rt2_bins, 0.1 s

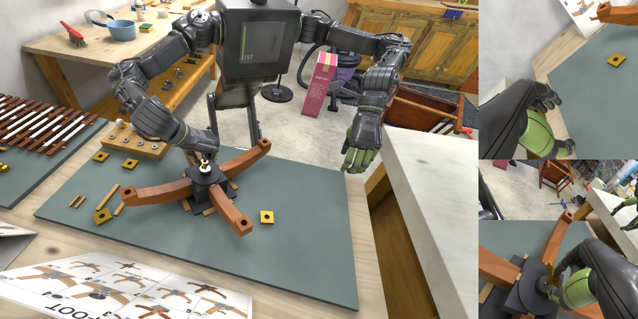R 472 -285 910, -2 4 -100, -18 98 5, 8, tips 16 31 124, 15 63 125, 7 45 63, -10 43 57, -22 42 51. L 584 104 943, 1 1 -100, -86 51 0, 59, tips 15 -10 124, 21 -83 125, 4 -84 125, -12 -84 122, -27 -83 111. Base. Camera 922 -345 1385, -65 24 -72, 28 96 7

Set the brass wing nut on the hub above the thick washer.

0 128 128 127 128 128 128 255 128 128 128 128 128 128 128 128 128 128 128 128 128 128 128 128 128 128 128 128 128 99 128 128 128 128 128 128 128 128 128 128 128 128 128 128 128 128 128 128
